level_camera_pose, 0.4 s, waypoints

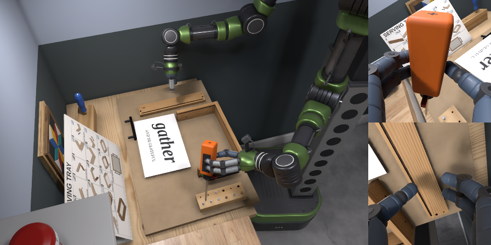R -77 977 1031, 0 100 9, -1 -9 100, 32, tips 0 -25 145, 12 24 147, -12 24 146. L 66 835 535, -97 19 12, 20 50 84, 36, tips 0 26 144, 12 -27 146, -12 -27 146. Base. Camera 1951, -2 77 64, 100 3 0
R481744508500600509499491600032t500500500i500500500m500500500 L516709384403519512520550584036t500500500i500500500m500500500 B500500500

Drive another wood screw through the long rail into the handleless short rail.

Ri500499500 L522710383401515498501524597021t500465483i500531488m500531488
